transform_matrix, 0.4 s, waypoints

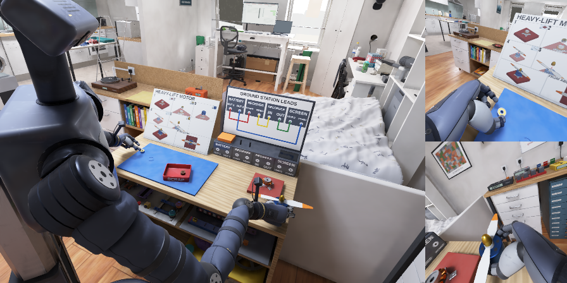R 696 -105 33, 67 52 -53, 61 -79 0, 50, tips 15 12 124, 23 77 126, 6 78 125, -10 43 56, -22 41 51. L 265 519 49, 70 -6 -71, -9 -100 0, 19, tips 15 -23 124, 15 -71 125, 7 -43 74, -10 -40 66, -21 -39 59. Camera 132 -578 712, 40 77 -51, 90 -43 5
right matrix: 0.421 0.607 0.674 0.696 0.319 -0.795 0.516 -0.105 0.849 -0.002 -0.528 0.033; gripper: 0.050; thumb: 0.015 0.012 0.124; index: 0.023 0.077 0.126; middle: 0.006 0.078 0.125; ring: -0.010 0.043 0.056; little: -0.022 0.041 0.051
left matrix: 0.706 -0.089 0.702 0.265 -0.064 -0.996 -0.063 0.519 0.705 0.000 -0.709 0.049; gripper: 0.019; thumb: 0.015 -0.023 0.124; index: 0.015 -0.071 0.125; middle: 0.007 -0.043 0.074; ring: -0.010 -0.040 0.066; little: -0.021 -0.039 0.059

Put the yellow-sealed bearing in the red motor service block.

right matrix: 0.421 0.607 0.674 0.697 0.319 -0.795 0.516 -0.105 0.849 -0.002 -0.529 0.033; gripper: 0.036; thumb: 0.016 0.032 0.121; index: 0.023 0.067 0.124; middle: 0.006 0.068 0.123; ring: -0.011 0.043 0.056; little: -0.021 0.041 0.051
left matrix: 0.707 -0.089 0.702 0.278 -0.063 -0.996 -0.062 0.519 0.705 0.000 -0.709 0.024; index: 0.015 -0.070 0.125; middle: 0.006 -0.044 0.074; little: -0.020 -0.039 0.058
